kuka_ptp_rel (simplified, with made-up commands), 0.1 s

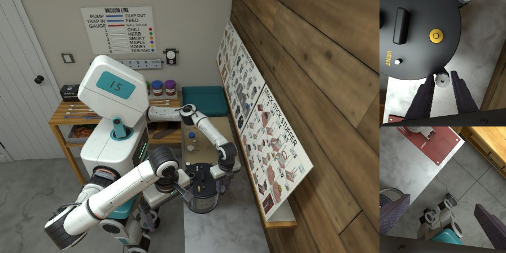R joints 162 50 -126 88 -49 115 -101, 359 -338 1294, 0 0 -100, -72 -70 0, 128. L joints 105 -7 -98 49 -73 92 -2, 535 -49 1052, 0 0 -100, 84 55 0, 33. Torso joints 394. Base. Camera 481 -702 1997, -11 75 -66, 99 15 -1

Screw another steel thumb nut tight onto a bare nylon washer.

L: PTP_REL {A1 0.63, A2 -0.19, A3 -1.36, A4 -0.13, A5 1.45, A6 -0.52, A7 11.06}
